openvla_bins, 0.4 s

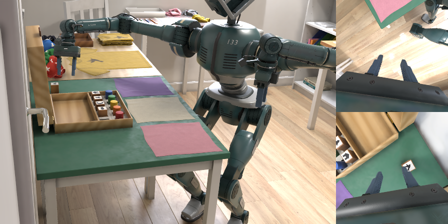R -462 -178 1962, -7 99 8, -100 -7 3, 54. L 329 -39 1534, -6 91 41, 42 -35 84, 50. Base. Camera 1525, 6 -91 -41

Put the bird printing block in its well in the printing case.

93 139 133 135 82 108 124 128 128 128 128 128 128 115 128 128 128
